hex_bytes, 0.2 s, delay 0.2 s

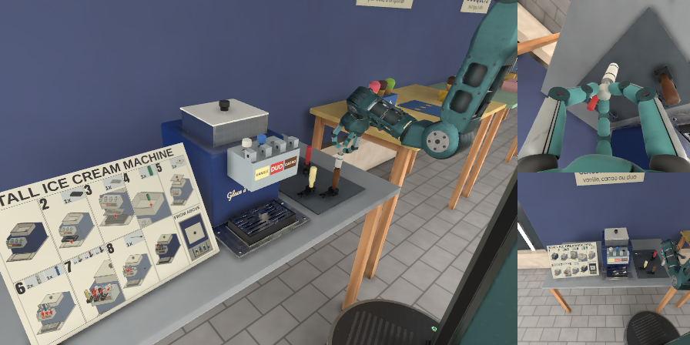R 330 447 1060, -13 94 33, -63 18 -76, 17, tips 0 -17 151, 14 8 151, -15 9 152. Base. Camera 1312, 2 47 88, 100 -5 0

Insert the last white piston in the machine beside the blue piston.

6FE98768978A7E4669E428008357D67D77EA7D683D7F37BB800800800
